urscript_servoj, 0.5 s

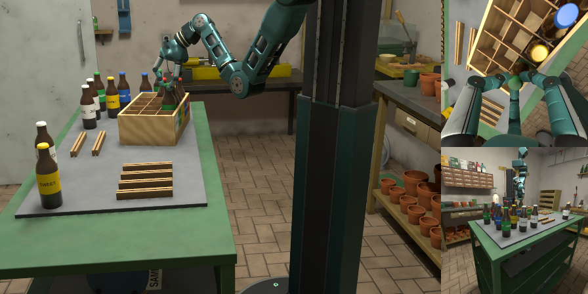R joints 87 26 109 37 -89 149, 203 -479 1064, 21 -19 -96, -73 62 -28, 20, tips 0 -17 151, 16 9 152, -17 10 151. Torso joints 761. Base. Camera 1006 855 1422, -57 -74 -36, -79 62 -1
servoj([1.5130, 0.4580, 1.9009, 0.6397, -1.5550, 2.6010])
rq_move(221)
set_thumb([0.000, -0.017, 0.151])
set_index([0.016, 0.009, 0.152])
set_middle([-0.017, 0.010, 0.151])
set_torso([0.761])
set_base([0.000, 0.000, 0.0000])

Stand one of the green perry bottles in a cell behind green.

servoj([1.5132, 0.4222, 1.8741, 0.6412, -1.5038, 2.5625])
rq_move(246)
set_thumb([0.000, 0.000, 0.142])
set_index([-0.010, -0.003, 0.135])
set_middle([0.008, -0.002, 0.135])
set_base([0.000, 0.000, -0.0001])
